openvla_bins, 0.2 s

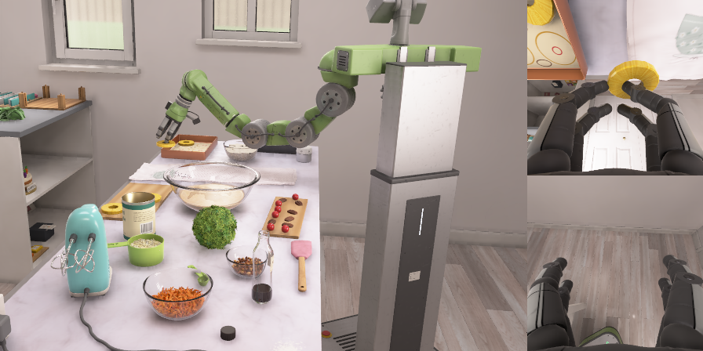R 600 -364 2428, -2 46 89, 100 3 1, 126, tips 18 -74 147, 18 74 147, -18 74 147, -18 -74 147. L -380 -146 2096, -51 80 32, -13 29 -95, 16, tips 18 16 147, 18 -16 146, -18 -12 145, -18 11 145. Base. Camera 1519, 3 -95 -30

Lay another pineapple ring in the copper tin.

128 128 128 128 128 128 255 128 128 128 128 128 128 128 128 128 128 128 128 135 119 170 127 146 133 3 128 128 128 128 128 128 128 128 128 128 128 128 128 128 128
